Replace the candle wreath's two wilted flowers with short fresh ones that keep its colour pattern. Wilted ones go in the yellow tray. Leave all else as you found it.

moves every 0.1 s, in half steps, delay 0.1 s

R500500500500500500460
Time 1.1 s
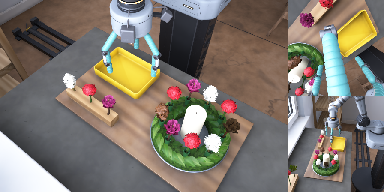C554 R492632377500600500419500559128e507522419

R509496487500494500460
R522490463500486500460
R536484441500480500460
R546480426500474500460
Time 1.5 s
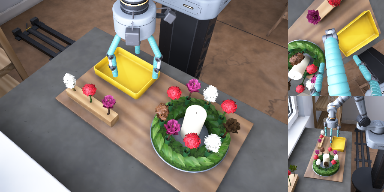C554 R495630372500600501415500553109e508522417

R550478422500472500460
R550478419499474502460
R550482419497476500468
R549486420498474499500
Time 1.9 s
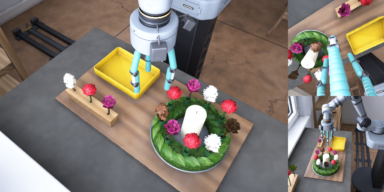C554 R505626354500600501406499535073e513526407

R542496434498472499500
R529506451497470500500
R515508474497476500500
R505504491
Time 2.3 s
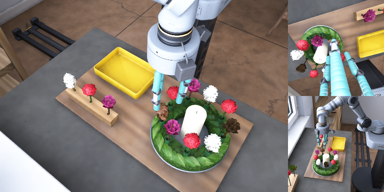C554 R513625342500600501401500515055e517531397

hold
hold
R498504499
R494518498501500496500
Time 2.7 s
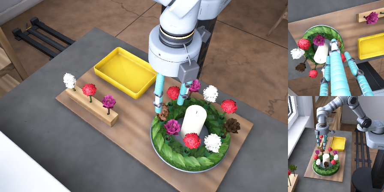C554 R513626341500600500401500512055e517532396

R490536499502500494500
R490554499
R497560500501500498470
R502554501500500500500
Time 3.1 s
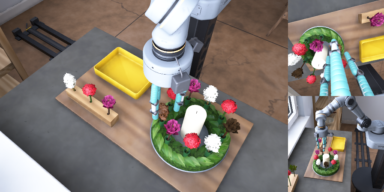C554 R512635341503600501401502512055e515535393

R502540501
R502522501
R500506500
hold
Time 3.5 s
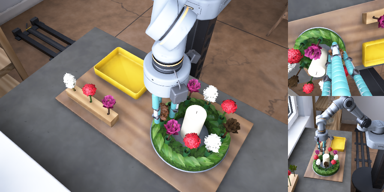C554 R512642341503600501401502512032e515538390

hold
hold
hold
R500500500500500500492
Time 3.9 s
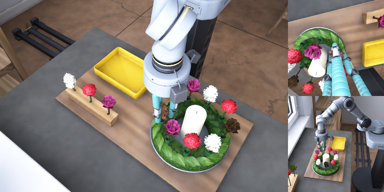C554 R512642341503600501401502512029e515537390

R500500500500500500504
hold
hold
hold
hold
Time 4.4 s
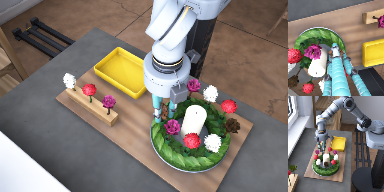C554 R512642341503600501401502512027e515537390

hold
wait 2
R500472500
R500444500
R499440502497502495500
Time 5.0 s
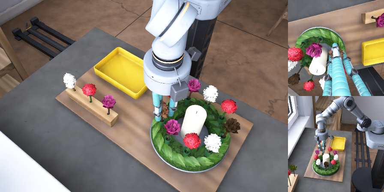C554 R512638341503600501401502512027e515537391

R498454506493504486500
R487474521490508478500
R476490540485510471500
R464506562484510470500
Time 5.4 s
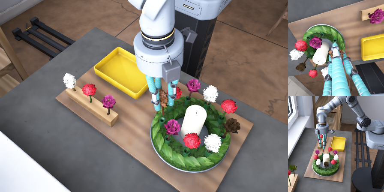C554 R511630344514599495402515516027e511531398

R455518575484510473500
R453526581486508474500
R453528581487508472500
R455528578487508470500
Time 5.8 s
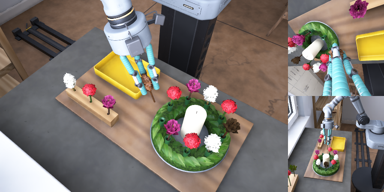C554 R502634360533592481409537520027e496526413

R457528576484510470500
R457528576484510470500
R457528576484508470500
R455528575484508470500
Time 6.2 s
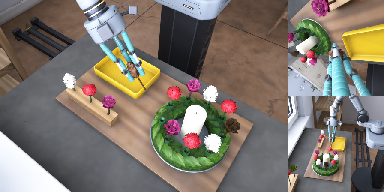C554 R492640377551580467422558521027e477529422

R455528575484508470500
R457526576484508470500
R458526575484510473500
R463524566486508477500
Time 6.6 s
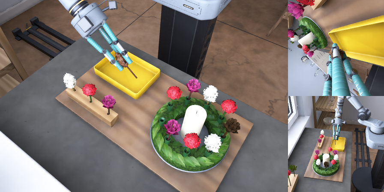C554 R483645393564561454439577517027e450541432

R472518553489506479500
R485510529
R495504509500500497500
hold
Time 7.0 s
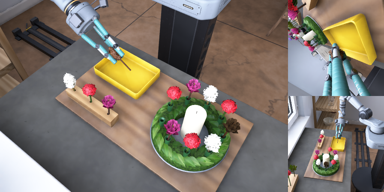C554 R477648402569549447449585513027e435554444

hold
R503520497
R505540494
R506546490
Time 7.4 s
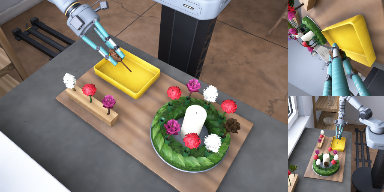C554 R478651401570550448449585513027e434555443

R505540491502500501524
R503524497
hold
hold
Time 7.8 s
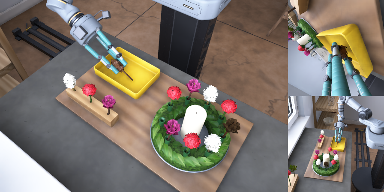C554 R479658400570550448449585514039e431563440

hold
hold
hold
hold
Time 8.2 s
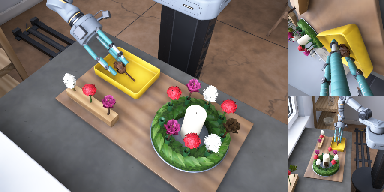C554 R479658400569550448449585514051e431563440

hold
R495478496506500511504
R490454494516502522500
R486444488522502527500
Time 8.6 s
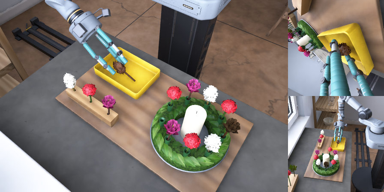C554 R478655399566556450444581517055e433559440

R478446483522502527500
R466448472522502527500
R458450466523502525500
R452454458523502525500
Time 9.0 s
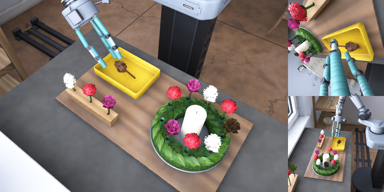C554 R472643395551576460429564530055e453536438

R444458451522502527500
R438462446520502526500
R435466443520502526500
R434472445522502527500
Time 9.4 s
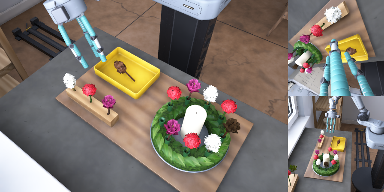C554 R460634385535590473419543540055e467529433

R436478446522504527500
R445488454522504527500
R455500466520502528500
R470516479520502528500
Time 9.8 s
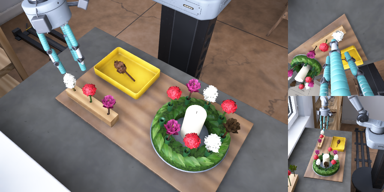C554 R447630374515598488414519546055e471531422

R484524488520502526500
R491518495514502518500
hold
hold
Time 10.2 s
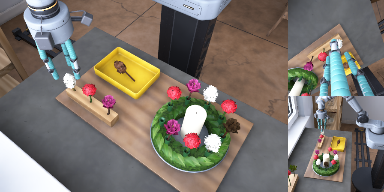C554 R443633372500600500413500549055e475534413

hold
hold
hold
R503502500
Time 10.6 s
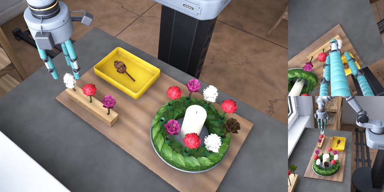C554 R443634372500600500413500549055e475534413

hold
hold
hold
R495518503502500494500
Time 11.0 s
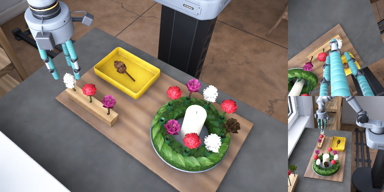C554 R444634372500600500413500549055e475534413

R489538506502500489500
R490554505
R497560503500500497469
R504552501
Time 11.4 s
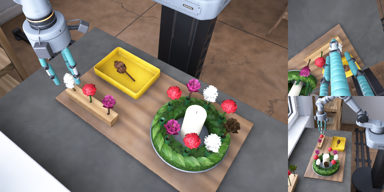C554 R442643373505600501413504549055e470538411

R503540500
R500522500
hold
hold
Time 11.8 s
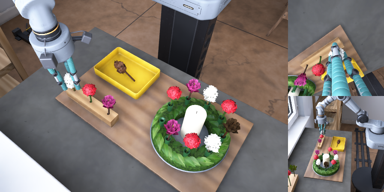C554 R442650373505600501413504549029e468542408

hold
hold
R501500498500500500495
hold
hold
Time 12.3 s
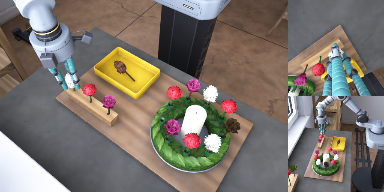C554 R442650373505600501413504549028e468541408

hold
hold
hold
hold
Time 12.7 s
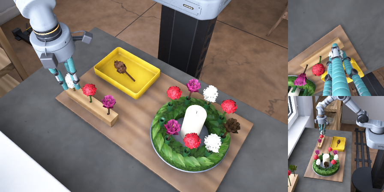C554 R443650373505600501413504549027e469541408

R500500500
hold
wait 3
R498500499
hold
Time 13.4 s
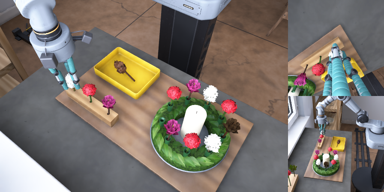C554 R443650373505600501413504549026e468541408

hold
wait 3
R497470500
R498438499
R504414498499496502500
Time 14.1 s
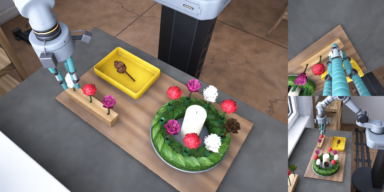C554 R442648373505600501413504549026e469541409

R511406496499490502500
R526408488502488501500
R545416479502486501500
R567440469502484501500
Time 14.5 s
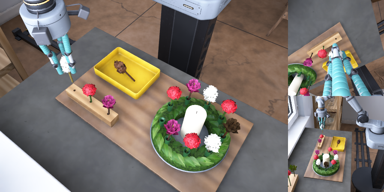C554 R445628372504600500410503544026e475533414

R584464462500484500500
R591488457500486500500
R594504457500488500500
R594512457500490500500
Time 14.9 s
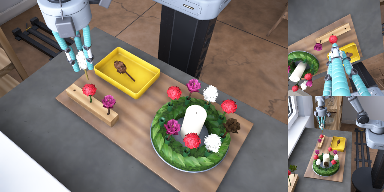C554 R461619365503600501406502533026e486529413

R592514459499490502500
R594514457499488502500
R594514457500488500500
R594512457500490500500
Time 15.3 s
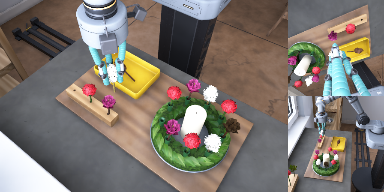C554 R481622355501600501403501526026e497529407

R592514459497490500500
R592514459497488500500
R589512459499488502500
R577510464499492502500
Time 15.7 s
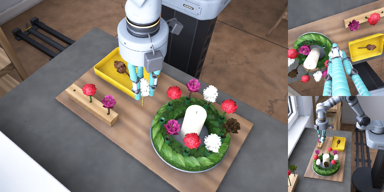C554 R501625346501600500402500518026e508531400

R558508474498494499500
R530504487498496499500
hold
R500500500
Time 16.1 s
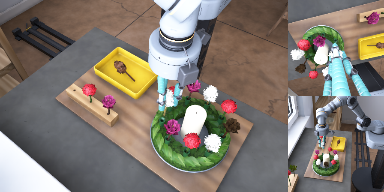C554 R514627341500600500401500513026e515533395

hold
R500504500
R496522502
R492542503
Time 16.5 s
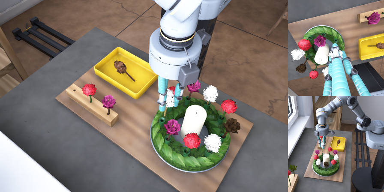C554 R514627341500600500401500512026e515533395

R493550502
R497548500
R502544501
R499538502
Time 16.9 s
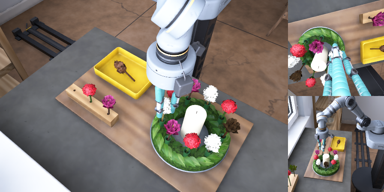C554 R513637341500600500401500512026e514536392

R499522502
hold
hold
hold
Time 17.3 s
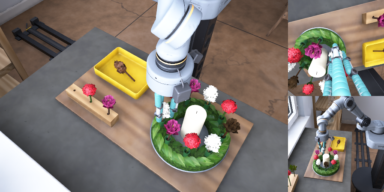C554 R513642341500600500401500512026e514537391

R498502499500500500526
hold
hold
R500498500
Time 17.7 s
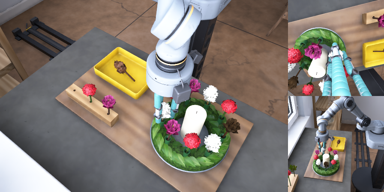C554 R513642341500600500401500512035e514538391

hold
hold
hold
hold
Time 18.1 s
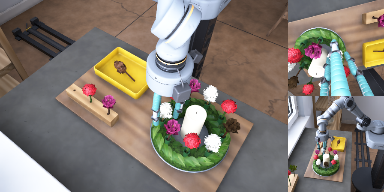C554 R513642341500600500401500512052e514537391

R500468500
R500438500
R503432500500494500500
R507446498500488500508
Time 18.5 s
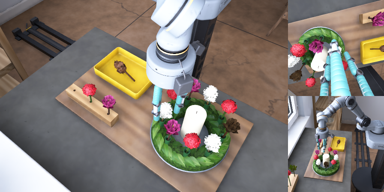C554 R513633341500600499401500512052e514535393

R524460491502478501500
R544472486502468501500
R574478477500464500500
R592484471500464500500
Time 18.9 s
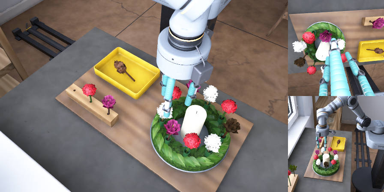C554 R519625339500600499400500493060e517533395

R601492469502468501500
R604496469500472500500
R600502471500470500500
R590506473500466500500
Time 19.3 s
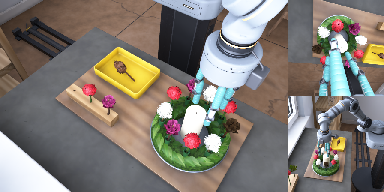C554 R541623332500600500405500470060e529537389

R567512479498464499500
R542516486498466499500
R517512493498478499500
R504504498
